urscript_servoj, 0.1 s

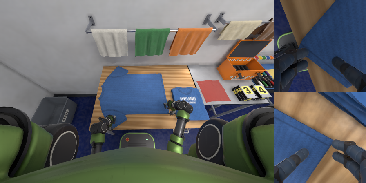R joints 24 -20 119 35 -80 120, 368 -282 861, 0 1 -100, -81 -59 0, 39, tips 0 -28 145, 12 28 146, -12 28 146. L joints 5 -45 132 20 -52 148, 247 206 861, 0 0 -100, 94 -33 0, 40, tips 0 29 145, 12 -28 147, -12 -28 147. Torso joints 688. Base. Head 0 60. Camera 97 0 1677, 50 0 -87, 0 -100 0
servoj([0.4209, -0.3412, 2.0826, 0.6047, -1.3889, 2.0919]) # right
rq_move(176) # right
set_thumb([0.000, -0.028, 0.145]) # right
set_index([0.012, 0.028, 0.146]) # right
set_middle([-0.012, 0.028, 0.146]) # right
servoj([0.0948, -0.7900, 2.3116, 0.3558, -0.9018, 2.5754]) # left
rq_move(175) # left
set_thumb([0.000, 0.029, 0.145]) # left
set_index([0.012, -0.028, 0.147]) # left
set_middle([-0.012, -0.028, 0.147]) # left
set_torso([0.688])
set_base([0.000, 0.000, 0.0000])
set_head([-0.0016, 1.0491])

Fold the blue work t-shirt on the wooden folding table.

servoj([0.4161, -0.3437, 2.0621, 0.6065, -1.3668, 2.0812]) # right
rq_move(174) # right
set_thumb([0.000, -0.029, 0.145]) # right
servoj([0.1149, -0.7991, 2.2925, 0.3677, -0.8791, 2.5553]) # left
set_thumb([0.000, 0.029, 0.146]) # left
